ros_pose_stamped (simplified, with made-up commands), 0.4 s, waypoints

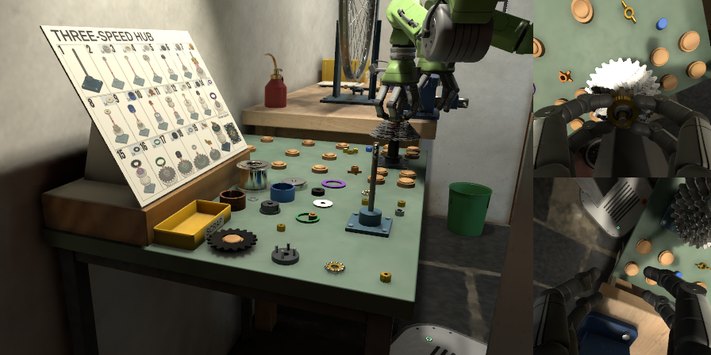R 241 -174 936, 0 0 -100, 65 76 0, 56, tips 19 -36 147, 18 36 147, -18 36 146, -18 -36 146. L 255 1 916, 0 0 -100, -12 -99 0, 22, tips 19 19 130, 18 -19 131, -18 -18 130, -18 19 130. Base. Camera -244 1046 1111, 64 -71 -30, -74 -67 1
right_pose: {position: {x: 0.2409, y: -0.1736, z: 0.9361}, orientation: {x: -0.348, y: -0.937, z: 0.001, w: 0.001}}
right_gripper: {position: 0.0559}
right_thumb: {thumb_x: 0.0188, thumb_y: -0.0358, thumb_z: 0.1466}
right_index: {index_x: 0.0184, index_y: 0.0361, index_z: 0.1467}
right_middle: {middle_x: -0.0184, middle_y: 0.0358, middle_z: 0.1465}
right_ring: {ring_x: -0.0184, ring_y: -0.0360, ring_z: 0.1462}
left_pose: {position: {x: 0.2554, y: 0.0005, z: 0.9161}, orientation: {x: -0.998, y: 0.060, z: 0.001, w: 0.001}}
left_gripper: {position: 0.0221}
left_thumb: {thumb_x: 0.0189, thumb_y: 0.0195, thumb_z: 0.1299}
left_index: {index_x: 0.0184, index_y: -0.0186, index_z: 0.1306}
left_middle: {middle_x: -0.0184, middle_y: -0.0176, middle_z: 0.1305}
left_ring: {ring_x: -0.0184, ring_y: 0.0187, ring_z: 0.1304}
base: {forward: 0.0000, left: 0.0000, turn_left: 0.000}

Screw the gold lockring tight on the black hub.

right_pose: {position: {x: 0.2409, y: -0.1735, z: 0.9361}, orientation: {x: -0.348, y: -0.937, z: 0.001, w: 0.001}}
right_gripper: {position: 0.0554}
right_thumb: {thumb_x: 0.0188, thumb_y: -0.0356, thumb_z: 0.1466}
right_index: {index_x: 0.0184, index_y: 0.0358, index_z: 0.1467}
right_ring: {ring_x: -0.0184, ring_y: -0.0366, ring_z: 0.1462}
left_pose: {position: {x: 0.2553, y: -0.0005, z: 0.9170}, orientation: {x: -0.990, y: 0.143, z: 0.001, w: 0.001}}
left_gripper: {position: 0.0073}
left_thumb: {thumb_x: 0.0189, thumb_y: 0.0135, thumb_z: 0.1269}
left_index: {index_x: 0.0184, index_y: -0.0066, index_z: 0.1247}
left_middle: {middle_x: -0.0184, middle_y: -0.0066, middle_z: 0.1245}
left_ring: {ring_x: -0.0184, ring_y: 0.0067, ring_z: 0.1245}
base: {forward: -0.0001, left: 0.0000, turn_left: 0.000}
